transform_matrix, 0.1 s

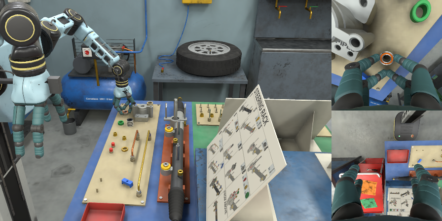R 308 -361 411, 0 0 -100, 0 100 0, 112, tips 19 -66 131, 19 66 131, -19 66 131, -19 -66 131. L 301 474 17, 0 0 -100, -86 -51 0, 25, tips 18 20 131, 19 -21 131, -19 -6 126, -19 6 126. Base. Camera 594 -893 757, -5 88 -47, 100 6 0
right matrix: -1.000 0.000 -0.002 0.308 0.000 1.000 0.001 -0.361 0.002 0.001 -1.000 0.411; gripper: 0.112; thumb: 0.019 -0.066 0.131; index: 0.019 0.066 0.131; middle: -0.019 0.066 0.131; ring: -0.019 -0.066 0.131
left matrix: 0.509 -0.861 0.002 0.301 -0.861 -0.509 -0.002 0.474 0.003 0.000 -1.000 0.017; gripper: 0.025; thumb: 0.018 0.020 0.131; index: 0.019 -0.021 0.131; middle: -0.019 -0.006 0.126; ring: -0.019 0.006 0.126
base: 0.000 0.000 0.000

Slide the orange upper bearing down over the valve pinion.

left matrix: 0.509 -0.861 0.002 0.300 -0.861 -0.509 -0.002 0.474 0.003 -0.001 -1.000 0.031; gripper: 0.011; thumb: 0.018 0.003 0.125; index: 0.019 0.007 0.119; middle: -0.019 0.005 0.121; ring: -0.019 -0.006 0.121
